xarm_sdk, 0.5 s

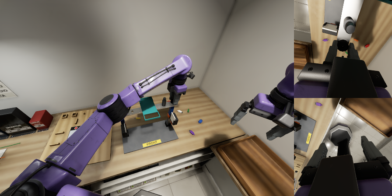R 407 -288 357, 0 0 -100, -34 -94 0, 94. L 581 -29 264, 0 0 -100, 85 52 0, 30. Base. Camera 130 19 684, 71 17 -69, 23 -97 0
right.set_servo_cartesian([406.6, -288.3, 357.1, 180.0, -0.2, -19.9])
right.set_gripper_position(850)
left.set_servo_cartesian([581.3, -28.6, 264.4, -179.9, 0.0, 121.4])
left.set_gripper_position(275)
base.move(0.0, 0.0, 0.0)

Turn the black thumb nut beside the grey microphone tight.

right.set_servo_cartesian([406.7, -288.5, 357.0, 180.0, -0.2, -19.9])
left.set_servo_cartesian([580.5, -28.3, 264.1, -179.9, 0.0, 132.8])
left.set_gripper_position(411)
